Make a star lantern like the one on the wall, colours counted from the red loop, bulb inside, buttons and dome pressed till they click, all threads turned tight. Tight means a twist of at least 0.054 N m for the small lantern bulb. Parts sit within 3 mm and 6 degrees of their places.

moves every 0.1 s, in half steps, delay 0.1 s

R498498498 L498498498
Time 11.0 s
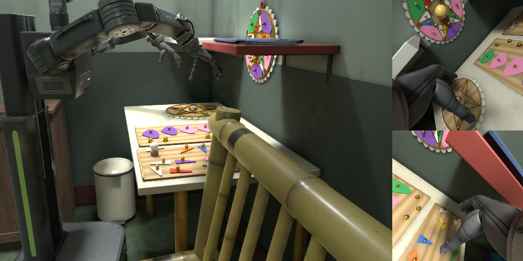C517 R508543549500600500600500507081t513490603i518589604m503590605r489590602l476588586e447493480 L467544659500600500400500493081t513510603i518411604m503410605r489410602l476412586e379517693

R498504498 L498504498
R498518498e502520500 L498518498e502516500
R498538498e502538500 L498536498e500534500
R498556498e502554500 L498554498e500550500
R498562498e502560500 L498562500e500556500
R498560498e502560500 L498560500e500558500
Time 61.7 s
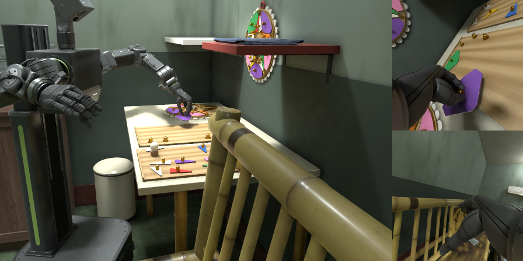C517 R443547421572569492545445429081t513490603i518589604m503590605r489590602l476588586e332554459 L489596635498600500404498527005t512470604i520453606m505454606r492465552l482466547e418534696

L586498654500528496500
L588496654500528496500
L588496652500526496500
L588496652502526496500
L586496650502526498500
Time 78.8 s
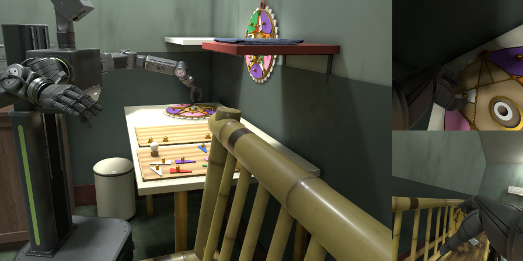C517 R443547421572569492545445429081t513490603i518589604m503590605r489590602l476588586e332555459 L500595718500600500424500435031t513482605i520439606m505439606r492466554l482467549e407539700

L478482346500530500500
L476492331498532500500l501500501
L476498325498534500500
L476500321498534500500
L474500321498534502500
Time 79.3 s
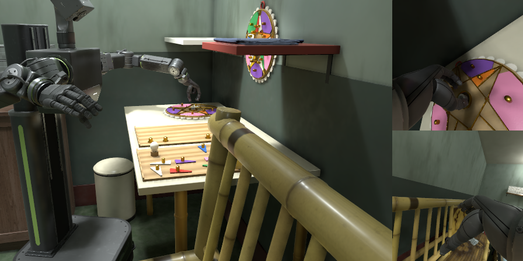C517 R443547421572569492545445429081t513490603i518589604m503590605r489590602l476588586e332555459 L496591686500600501412501452031t513482605i520439606m505439606r492466556l482467550e404539701

L474500321498534502500
Re500500500 L474500321498534502500e564484480
L474502321498536500500
L474500321498536500500
L474500321498534500500
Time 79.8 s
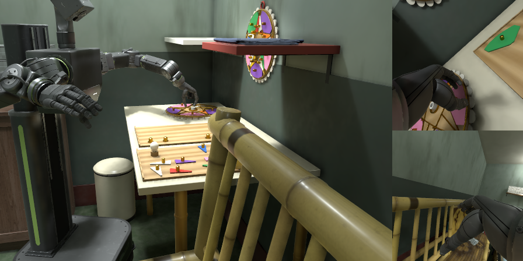C517 R443547421572569492545445429081t513490603i518589604m503590605r489590602l476588586e332555459 L492591654500600501404500471031t513482605i520439606m505439606r492466556l483467550e413537698

L474500321498534502500e611478437
L474500321498534502500e614478427
L474500321498534502500e616478413
L474500321498534500500e616468397
L474500321498534500500e611454381
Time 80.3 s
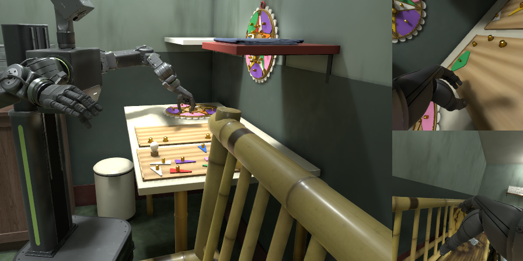C517 R443547421572569492545446429081t513490603i518589604m503590605r489590602l476588586e332555459 L487591615500600501400500496031t513482605i520439606m505439606r492466556l483467550e439532683

L474500323498534500500e603446364
L474500325498534500500e591460356
L474500327500534500500e577472356
L474498325498536500500e565488352
L474498323498534500500e553496351
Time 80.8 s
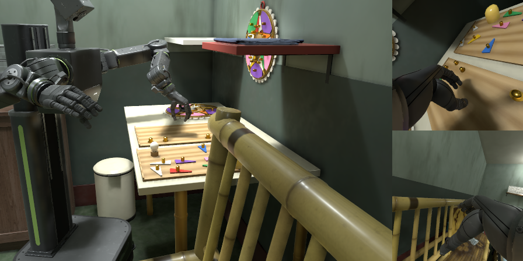C517 R443547421572569492545446429081t513490603i518589604m503590605r489590602l476588586e332555459 L483591584500600501401500517031t513482605i520439606m505439606r492466556l483467550e454525661

L474498323498534500500e540502349
L474500323498534500500e528508347
L474500323498534500500
L474498325498534500500
L474500325496534500500
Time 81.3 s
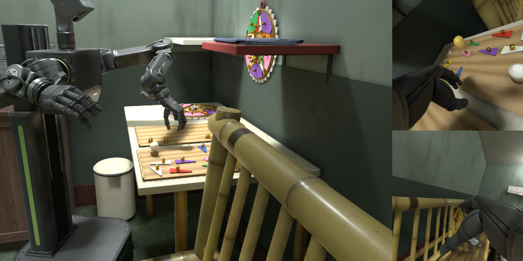C517 R443547421572569492545446429081t513490603i518589604m503590605r489590602l476588586e332555459 L478591549500600501408499539031t513482605i520439606m505439606r492466556l483467550e463525631

L474506329496534500500e489548362
L476516337496532498500e483582372
L481530364496526498500e477602392
Re500500500 L486542398496520498500e476606421
L493542440e481584454
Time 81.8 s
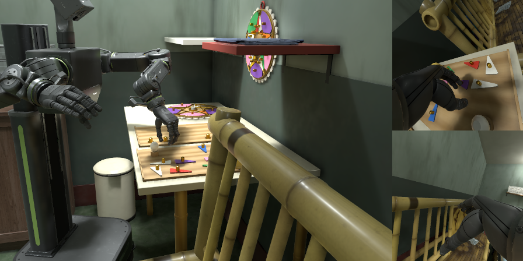C517 R443547421572569492545446429081t513490603i518589604m503590605r489590602l476588586e332554460 L474593515499600501419499559031t513482605i520439606m505439606r492466556l483467550e461536604

L497532472498506498500e487560478
L500520490e492540490
Le496522496
hold
L498502502
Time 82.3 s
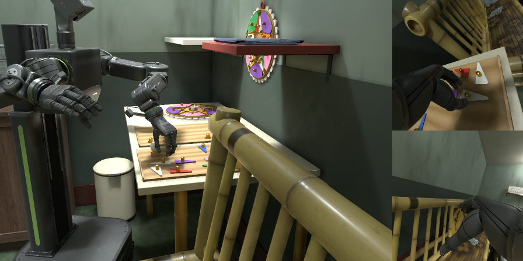C517 R443547421572569492545446429081t513490603i518589604m503590605r489590602l476588586e332555459 L473599507500600500422500563031t513482605i520439606m505439606r492466556l483467550e458548598

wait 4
L498500504
hold
hold
hold
L498506502t500496500i500505500m500504500
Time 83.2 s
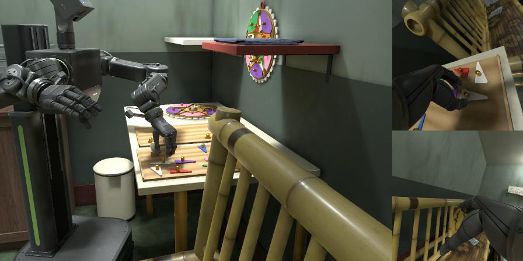C517 R443547421572569492545446429081t513490603i518589604m503590605r489590602l476588586e332555459 L473600508500600500422500563031t513482605i520439606m505439606r492466556l483467550e458548599

L498516502t500494500i500507500m500506500e496520500
L498524502i500507500m500506500e494532502
L496528502t500495500i500507500m500506500e492538500
L496526502t500496500i500507500m500506500
L498522502t500495500i500507500m500506500
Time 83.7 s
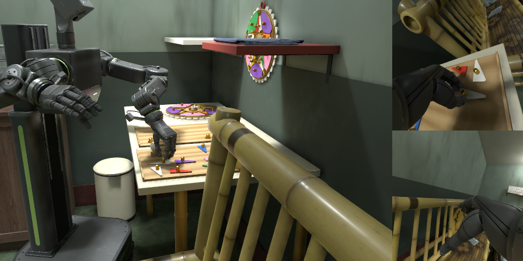C517 R443547421572569492545446429081t513490603i518589604m503590605r489590602l476588586e332555459 L472604508500600500422500563016t513476605i520448606m505447606r492466556l483467550e457553599

Lt500495499i500508499m500506499
Lt500495499i500507499m500506499
Lt500499500i500502499m500506500
Lt500499500i499503499m500501500
Lt500496499m500500499r500500498l500500499
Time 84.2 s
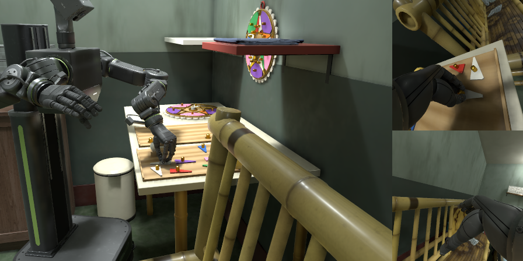C517 R443547421572569492545446429081t513490603i518589604m503590605r489590602l476588586e332555459 L472606508500600500422500563006t513473605i521455606m505454606r492466556l483467550e457554599

L498498502l500500498
L498490504r500500497
L498476508l500500498
L499450528500502500500
L499424554e527442553
L502410596500506500500e536424591
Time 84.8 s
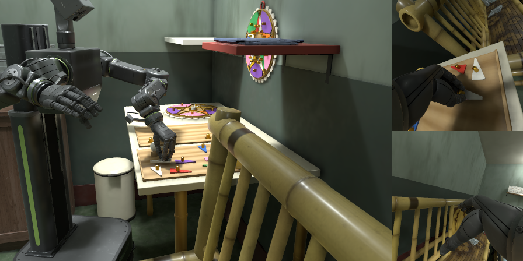C517 R443547421572569492545446429081t513490603i518589604m503590605r489590602l476588586e332555459 L472603509500600500422500563006t512472604i520455606m505453605r492466553l482467547e458553600

L503410632500506500500e537400629
L502430658500508502500e526416657
L502454672500508502500e510440668
L500476678502510502500e494470678
L500488680502510502500e476486681
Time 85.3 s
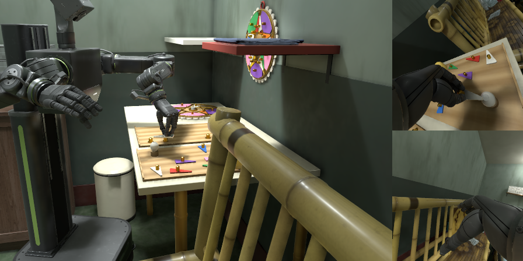C517 R443547421572569492545445429081t513490603i518589604m503590605r489590602l476588586e332555459 L473588536501600499425501566006t512472604i520455606m505453605r492466553l482467547e464537632

L500494682502510502500t502496499m500502499r500499499e456494681
L500498682502508502500e438504684
L500500682502508502500e420508676
L502498682502508500500e402506670
Re498496500 L502500682502510500500e384498661
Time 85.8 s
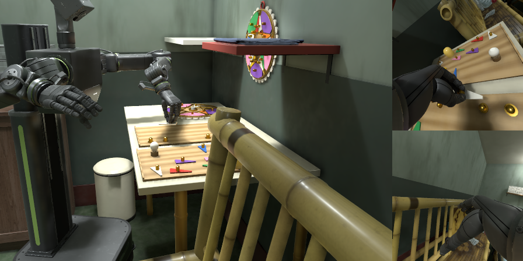C517 R443547421572569492545446429081t513490603i518589604m503590605r489590602l476588586e332555459 L474587568500600499429501570006t513472604i520455606m505453605r492465552l482467547e456537661

L502500682502510500500
L500500680502510502500
L500498680500508502500
L502498680500508500500
L502498682500508500500
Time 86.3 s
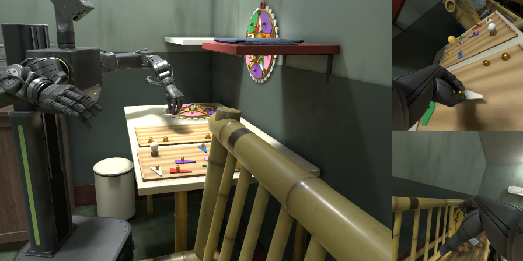C517 R443547421572569492545445429081t513490603i518589604m503590605r489590602l476588586e332554459 L475587606500600500434500575006t513472604i520455606m505453605r492465552l482467547e424538694

L502498682502508500500
L502500682502508500500
L502500682500510500500
L502500682500510500500
L502498682500510500500e426504512
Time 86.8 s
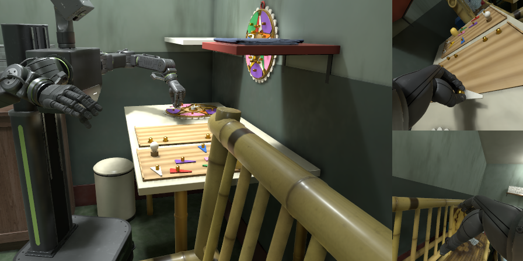C517 R443547421572569492545445429081t513490603i518589604m503590605r489590602l476588586e332554459 L476587638500600500438500579006t513472604i520455606m505453605r492465552l482467547e403538701

L502498682500508500500e446506505
L502498680500508500500e464506501
L502498680502508498500e482504500
L502498680502510498500e500500498
L502500680502510500500e520498496
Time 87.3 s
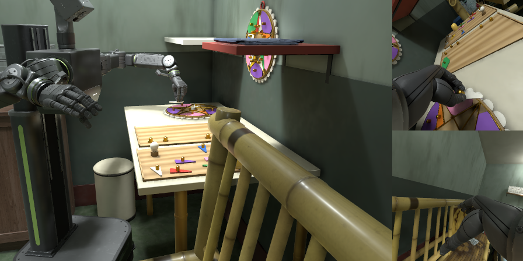C517 R443547421572569492545445429081t513490603i518589604m503590605r489590602l476588586e332555459 L477587677500600499444500583006t513472604i520455606m505453605r492465552l482467547e393539703

L502502672502508500500e536498497
L502506656502508500500
L499520622
L498536586502504500500
L499550548
